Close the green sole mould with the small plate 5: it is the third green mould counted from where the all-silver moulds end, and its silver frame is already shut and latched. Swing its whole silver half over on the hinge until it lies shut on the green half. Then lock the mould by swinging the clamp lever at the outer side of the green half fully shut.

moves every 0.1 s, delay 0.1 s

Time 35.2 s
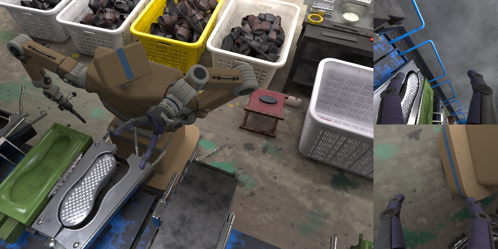C552 R341833517532595500571476433126t500426646i500574647e310711524 L466667356441511420468406511126t500575646i500426647e554678437

hold
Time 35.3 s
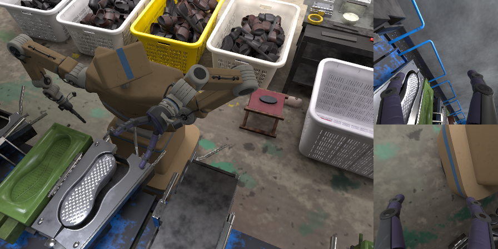C552 R341833517532595500571476433126t500426646i500574647e310711524 L466667356441511420468406511126t500575646i500426647e554678437

done
